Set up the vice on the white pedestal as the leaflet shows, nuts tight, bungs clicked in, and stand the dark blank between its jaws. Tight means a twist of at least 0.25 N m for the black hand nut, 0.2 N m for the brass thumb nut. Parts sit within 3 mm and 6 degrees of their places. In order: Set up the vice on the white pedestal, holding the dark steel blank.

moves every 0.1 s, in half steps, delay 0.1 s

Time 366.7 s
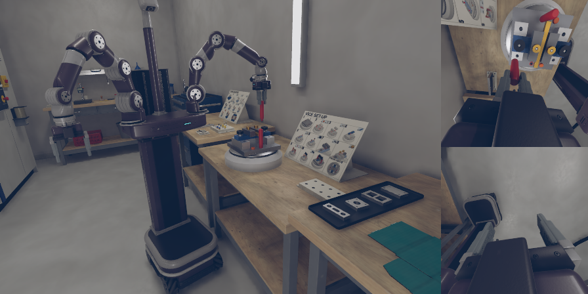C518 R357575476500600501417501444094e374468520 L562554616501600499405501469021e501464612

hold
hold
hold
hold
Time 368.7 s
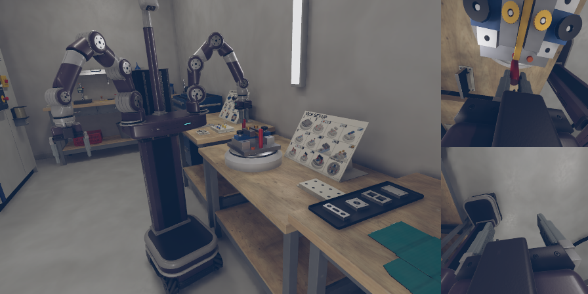C518 R357575475500600501417501444094e374468520 L535581622501600499407500462021e498465616

hold
L500498500
L503500497502500499500
L503502492
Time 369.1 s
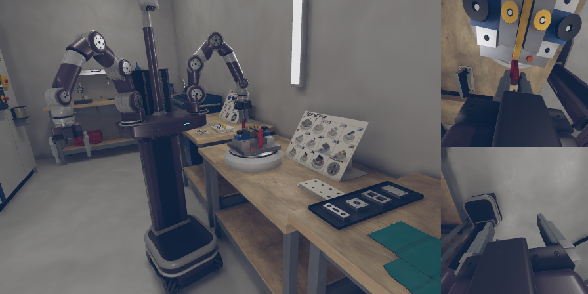C518 R357575475500600501417501444094e374468520 L535581622501600499407501462021e498465616

L504502490
L505500491
L504502494499500498500
L502504495
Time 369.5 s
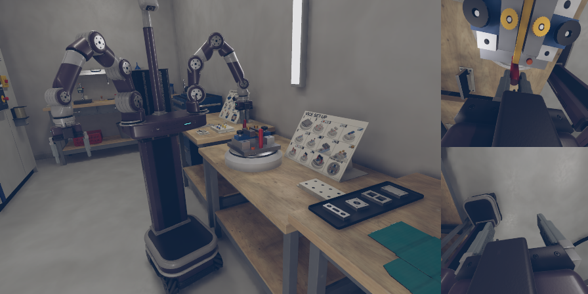C518 R357575475500600501417501444094e374468520 L536582620501600500407501462021e499465615

L501506497
L502508499
L500510500
L498510501
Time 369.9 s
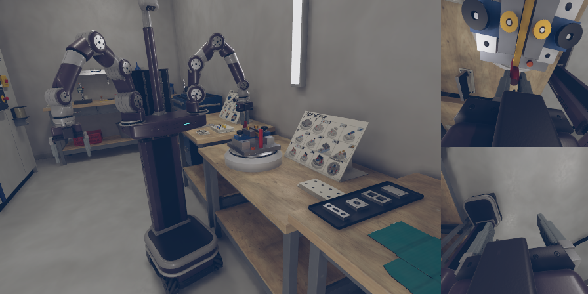C518 R357575475500600501417501444094e374468520 L536584619502600500407502462021e500466615

L498510501
L500508500
L500508500
L500508500
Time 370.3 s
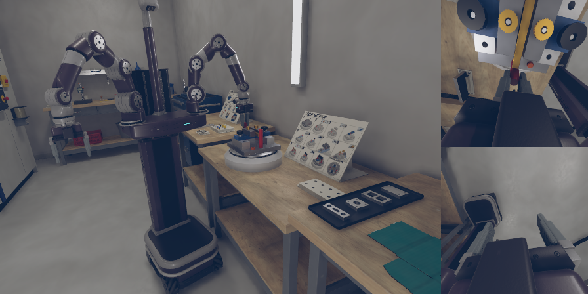C518 R357575475500600501417501444094e374468520 L536586619502600500407502462021e502468615

hold
hold
L499500503
hold
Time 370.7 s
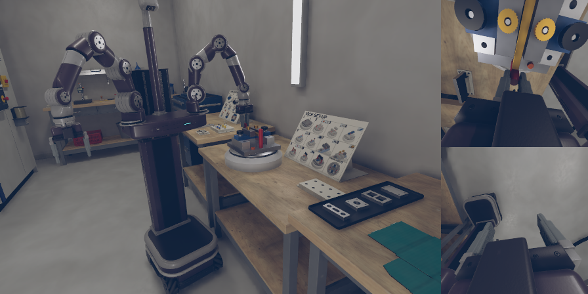C518 R357575475500600501417501444094e374468520 L536587619502600500407502462021e503468615

L500500500502500499511
L500500500
hold
hold
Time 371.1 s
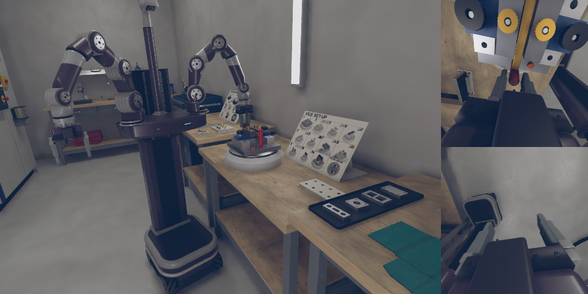C518 R357575475500600501417501444094e374468520 L536587619502600501407502462032e503468615

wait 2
L500474500
L501448502
L501432508
L505430517498500501504
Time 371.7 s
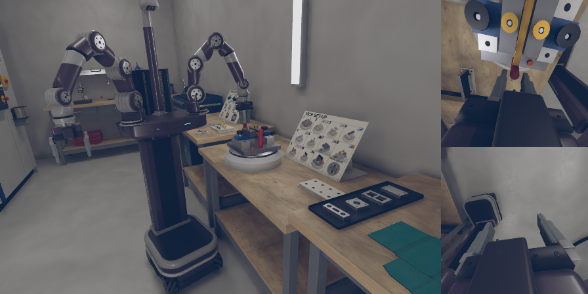C518 R357575475500600501417501444094e374468520 L536580619502600501407502462032e499465614

L522456547
L539490579501500502500
L544524592
L544546592
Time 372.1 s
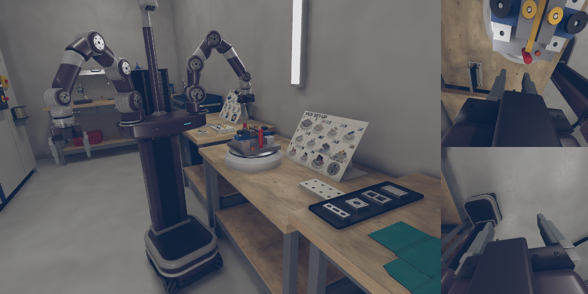C518 R357575475500600501417501444094e374468520 L541573631502600500407502462036e496463618

L542554591
L540554592
L540554592
L541554589
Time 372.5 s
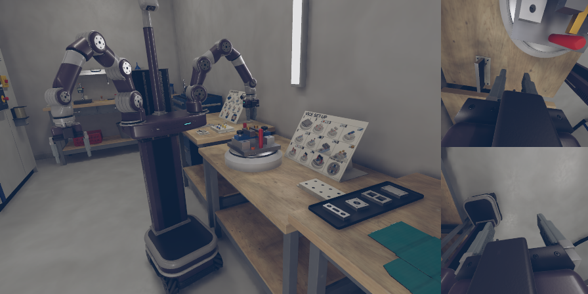C518 R357575475500600501417501444094e374468520 L550585650501600500407501462036e509472629

L541556589502500499500
L541556589
L541556589
L542554591
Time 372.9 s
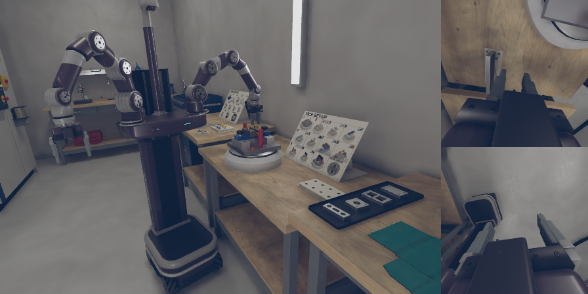C518 R357575475500600501417501444094e374469520 L559596669500600499407500462036e519486642

L541554589
L539552584
L531544570
L521530550
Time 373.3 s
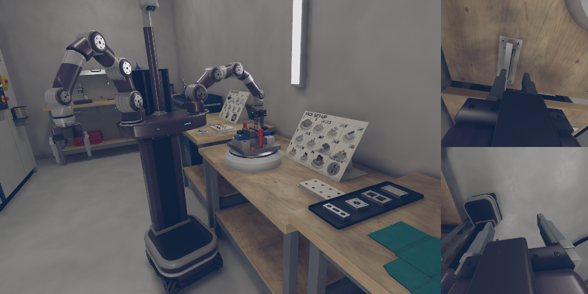C518 R357575476500600501417501444094e374468520 L568608687500600500407500462036e525504653

L511516528
hold
hold
hold
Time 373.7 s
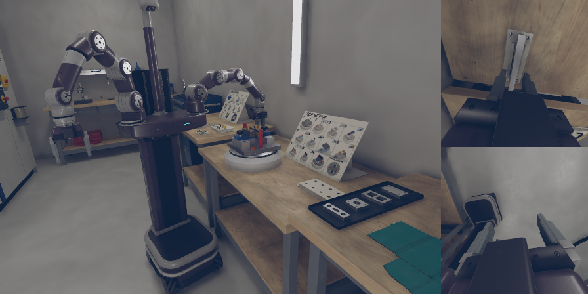C518 R357575476500600501417501444094e374468520 L570611692501600500407501462036e526512657

hold
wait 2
L501498497
hold
hold
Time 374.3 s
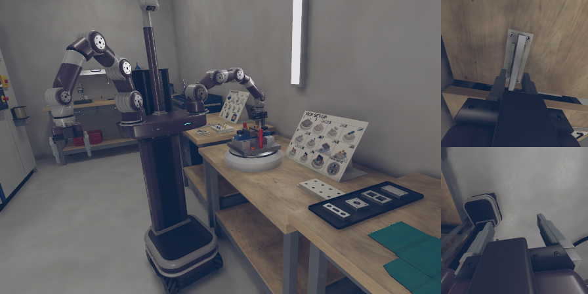C518 R357575476500600501417501444094e374468520 L570611692501600501407501462036e526512657

L498498501
L498500501
L496514502498500501500
L494530502
L496538502
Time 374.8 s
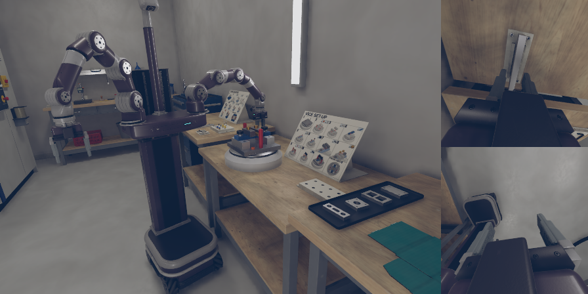C518 R357575475500600501417501444094e374468520 L570612692501600500407501462036e527513657

L497536499
L499524498
L499512498
hold
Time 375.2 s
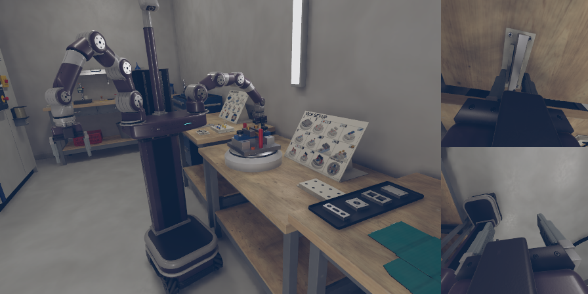C518 R357575476500600501417501444094e374468520 L570620692500600500407500462036e527519658

hold
L498498501501500502464
hold
hold
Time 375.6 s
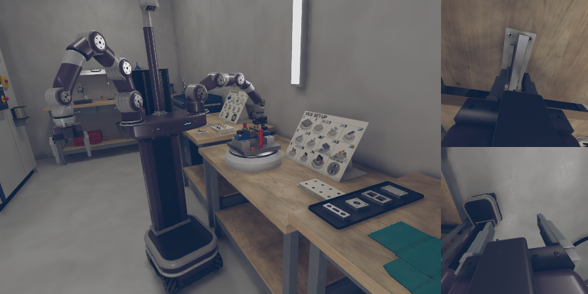C518 R357575475500600501417501444094e374468520 L569620692500600500407500462028e527520658

L499498498
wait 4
L498498496
hold
hold
L498474496
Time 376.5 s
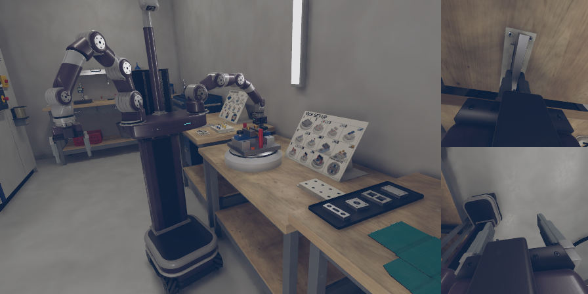C518 R357575476500600501417501444094e374468520 L569620692500600500407500462015e527520658

L498448496
L498420496
L495402489
L491402467
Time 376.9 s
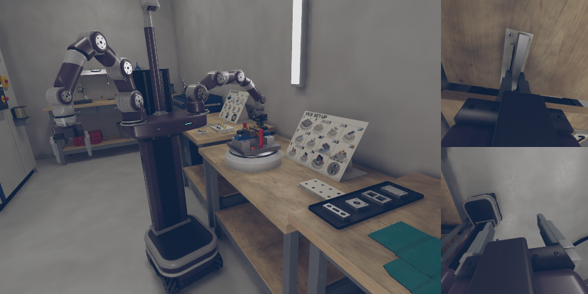C518 R357575476500600501417500444094e374469520 L569613691499600500407499462015e526513657

L485410443
L480424424
L478428414
L476432410
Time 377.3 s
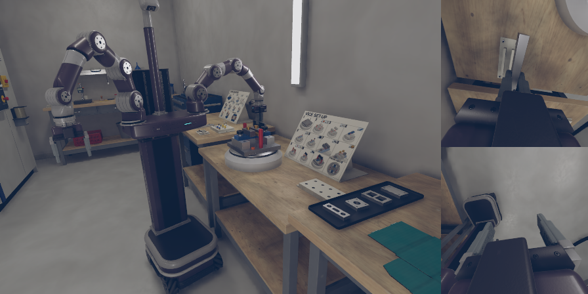C518 R357575476500600501417500444094e374469520 L566597681500600500407500462015e523495649

L474430411
L474432411
L475432409
L476434410
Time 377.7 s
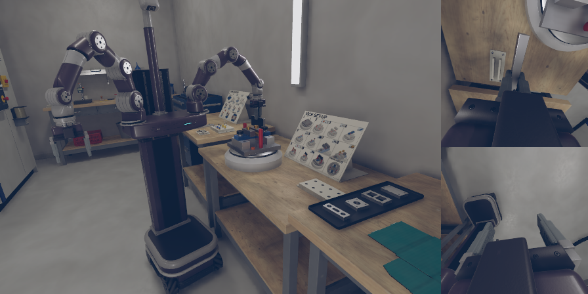C518 R357575475500600501417500444094e374468520 L561585661500600500407500462015e516480637

L476432410
L473434409
L475434409
L475440407
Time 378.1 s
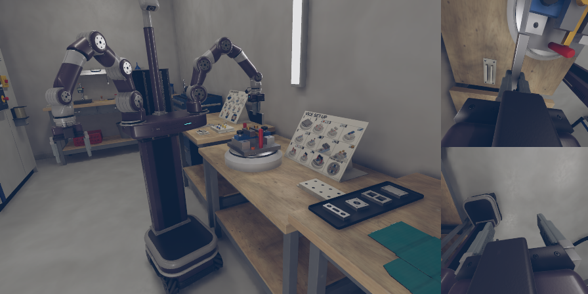C518 R357575475500600501417500444094e374468521 L556573642500600500407500462015e507469625

L473446403
L472462399500500500500
L473476399
L472492399
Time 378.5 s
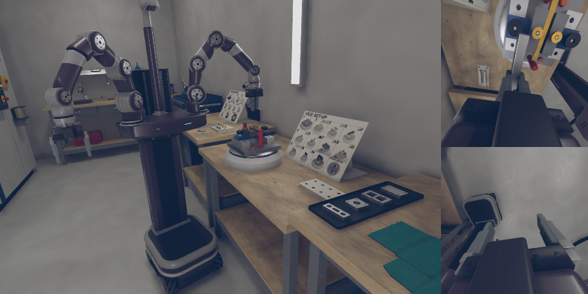C518 R357575475500600501417500444094e374468521 L551564621500600501407500462015e498463614

L473504403
L477506423
L484502446
L490496471
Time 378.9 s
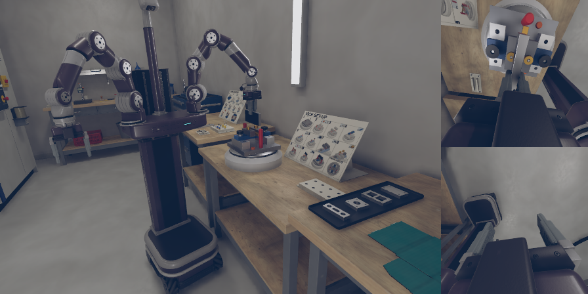C518 R357575475500600501417501444094e374468520 L545566601500600501407500462015e495462607

hold
L501490502499500498500
L501490502
hold
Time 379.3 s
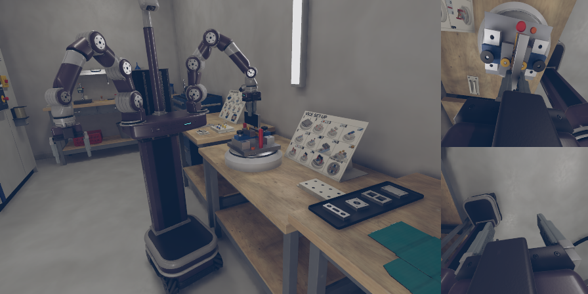C518 R357575475500600501417501444094e374468520 L544567597500600500407500462015e495462606

hold
hold
L497490503
hold
hold
